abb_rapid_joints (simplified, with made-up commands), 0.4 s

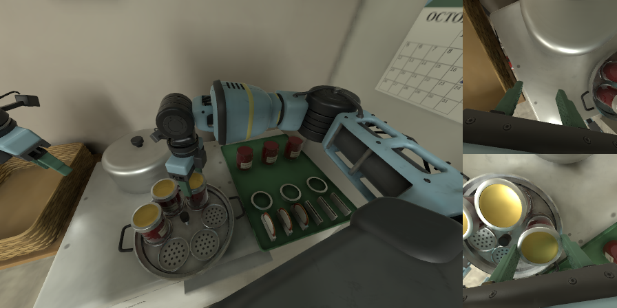R joints 116 21 -89 97 92 -91 22, 483 -52 128, 0 0 -100, 80 -59 0, 70. L joints 139 38 -115 80 -69 76 -6, 606 255 202, 13 -11 -99, -67 -74 -1, 58. Torso joints 430. Base. Camera 178 -34 495, 67 -30 -68, -41 -91 0
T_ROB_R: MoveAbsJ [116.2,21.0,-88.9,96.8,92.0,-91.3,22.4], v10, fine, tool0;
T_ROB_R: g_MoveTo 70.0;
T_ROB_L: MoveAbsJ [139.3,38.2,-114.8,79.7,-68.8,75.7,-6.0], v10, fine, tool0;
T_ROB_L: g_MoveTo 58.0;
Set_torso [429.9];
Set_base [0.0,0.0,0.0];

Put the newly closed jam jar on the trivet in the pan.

T_ROB_R: MoveAbsJ [115.4,20.9,-89.2,96.8,91.4,-90.8,22.5], v20, fine, tool0;
T_ROB_R: g_MoveTo 60.1;
T_ROB_L: MoveAbsJ [139.1,38.2,-114.8,79.7,-68.8,75.6,-6.0], v10, fine, tool0;
Set_torso [431.2];
Set_base [0.0,0.1,0.0];
